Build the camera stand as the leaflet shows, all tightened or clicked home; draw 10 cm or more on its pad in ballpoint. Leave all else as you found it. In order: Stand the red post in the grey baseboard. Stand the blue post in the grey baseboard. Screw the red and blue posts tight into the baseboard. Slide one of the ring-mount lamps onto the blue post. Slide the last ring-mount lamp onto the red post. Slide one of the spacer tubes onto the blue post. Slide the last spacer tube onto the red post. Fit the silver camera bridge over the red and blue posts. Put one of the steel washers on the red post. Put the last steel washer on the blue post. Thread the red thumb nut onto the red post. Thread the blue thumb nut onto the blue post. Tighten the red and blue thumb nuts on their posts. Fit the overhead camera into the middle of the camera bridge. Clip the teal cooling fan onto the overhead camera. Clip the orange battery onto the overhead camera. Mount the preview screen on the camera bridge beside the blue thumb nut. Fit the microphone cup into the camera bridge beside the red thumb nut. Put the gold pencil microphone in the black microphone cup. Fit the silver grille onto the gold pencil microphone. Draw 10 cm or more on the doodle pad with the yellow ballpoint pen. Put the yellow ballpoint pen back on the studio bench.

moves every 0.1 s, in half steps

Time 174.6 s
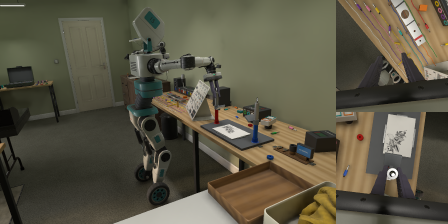C517 R581592626514594468408500460023e527524587 L484560825500600500600500492052e413516831

hold
hold
hold
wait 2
R502482501 L501506503500492500532
R502462501 L504512506500484500500
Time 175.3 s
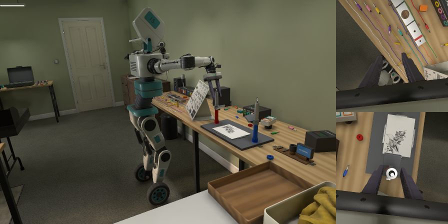C517 R581590626514594468408500461045e527523587 L484560826500600500600500494052e413516831

R499446502e497480501 L507518508500476500500
R499440502e500478504 L508520510500468500500
R500438500 L508522512500464500500
R497440503501500503500 L510524511500464500500
R490446513507500503500 L510526511500464500500
